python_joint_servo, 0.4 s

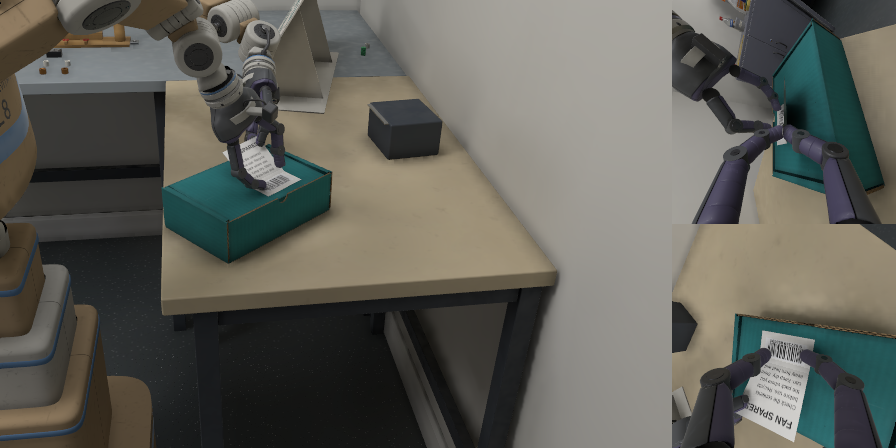R joints 129 6 -120 97 -53 5 -40, 500 -74 98, 44 12 -89, -64 -65 -41, 33, tips 0 -23 146, 0 27 148. L joints 96 27 -106 75 -14 44 94, 490 9 110, -7 -91 -40, -33 40 -85, 0, tips 0 5 145, 0 -5 146. Torso joints 373. Base. Camera 408 -1116 636, 16 84 -52, 99 -16 5
right.servo_j([2.248, 0.096, -2.098, 1.700, -0.922, 0.079, -0.695])
right.gripper.move(0.033)
right.move_thumb(0.000, -0.023, 0.146)
right.move_index(0.000, 0.027, 0.148)
left.servo_j([1.670, 0.472, -1.847, 1.304, -0.248, 0.771, 1.648])
left.gripper.move(0.000)
left.move_thumb(0.000, 0.005, 0.145)
left.move_index(0.000, -0.005, 0.146)
torso.move(0.373)
base.move(0.000, 0.000, 0.000)

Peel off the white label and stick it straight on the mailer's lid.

right.servo_j([2.230, 0.090, -2.103, 1.691, -0.916, 0.063, -0.698])
right.gripper.move(0.030)
right.move_index(0.000, 0.023, 0.147)
left.servo_j([1.669, 0.471, -1.847, 1.301, -0.248, 0.774, 1.647])
left.move_thumb(0.000, -0.012, 0.135)
left.move_index(0.000, 0.023, 0.127)
